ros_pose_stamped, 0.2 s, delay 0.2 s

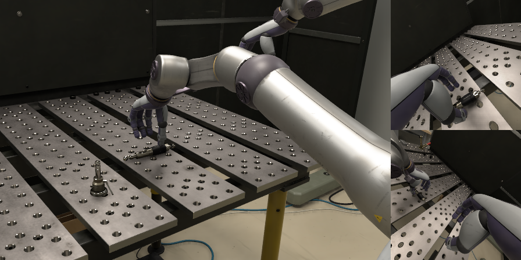R 582 -230 236, 0 0 -100, 100 0 0, 48, tips 16 19 137, 25 84 138, 6 83 138, -15 84 134. L 756 -21 58, 2 -11 -99, -97 25 -5, 56, tips 16 -15 137, 26 -88 138, 6 -88 138, -15 -89 134. Camera 20 733 476, 58 -74 -35, -78 -63 4
right_pose: {position: {x: 0.5824, y: -0.2295, z: 0.2362}, orientation: {x: 0.707, y: 0.707, z: 0.000, w: 0.001}}
right_gripper: {position: 0.0476}
right_thumb: {thumb_x: 0.0165, thumb_y: 0.0195, thumb_z: 0.1367}
right_index: {index_x: 0.0254, index_y: 0.0836, index_z: 0.1379}
right_middle: {middle_x: 0.0055, middle_y: 0.0835, middle_z: 0.1380}
right_ring: {ring_x: -0.0148, ring_y: 0.0842, ring_z: 0.1341}
left_pose: {position: {x: 0.7563, y: -0.0210, z: 0.0584}, orientation: {x: 0.609, y: -0.791, z: 0.050, w: 0.023}}
left_gripper: {position: 0.0557}
left_thumb: {thumb_x: 0.0162, thumb_y: -0.0155, thumb_z: 0.1367}
left_index: {index_x: 0.0258, index_y: -0.0877, index_z: 0.1377}
left_middle: {middle_x: 0.0055, middle_y: -0.0876, middle_z: 0.1376}
left_ring: {ring_x: -0.0152, ring_y: -0.0888, ring_z: 0.1340}

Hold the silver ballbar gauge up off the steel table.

right_pose: {position: {x: 0.5824, y: -0.2295, z: 0.2362}, orientation: {x: 0.707, y: 0.707, z: 0.000, w: 0.000}}
right_gripper: {position: 0.0480}
right_thumb: {thumb_x: 0.0166, thumb_y: 0.0194, thumb_z: 0.1367}
right_index: {index_x: 0.0255, index_y: 0.0833, index_z: 0.1384}
right_middle: {middle_x: 0.0055, middle_y: 0.0834, middle_z: 0.1380}
right_ring: {ring_x: -0.0151, ring_y: 0.0839, ring_z: 0.1341}
left_pose: {position: {x: 0.7615, y: -0.0227, z: 0.0473}, orientation: {x: 0.606, y: -0.793, z: 0.056, w: 0.024}}
left_thumb: {thumb_x: 0.0160, thumb_y: -0.0151, thumb_z: 0.1362}
left_index: {index_x: 0.0255, index_y: -0.0878, index_z: 0.1377}
left_middle: {middle_x: 0.0055, middle_y: -0.0872, middle_z: 0.1378}
left_ring: {ring_x: -0.0154, ring_y: -0.0887, ring_z: 0.1339}
